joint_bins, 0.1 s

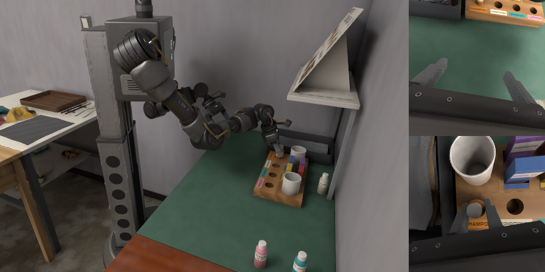R joints 33 -5 -47 72 26 -83 32, 621 -37 60, 45 -10 -89, -22 -97 0, 30. L joints -13 2 -35 136 40 -81 -41, 374 87 123, 55 -35 -75, -53 -85 0, 110. Torso joints 798. Base. Camera 287 -1082 668, -1 89 -45, 100 1 1

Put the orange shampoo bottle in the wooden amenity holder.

128 128 128 128 128 128 128 106 128 128 128 128 128 128 128 255 128 128 128 128
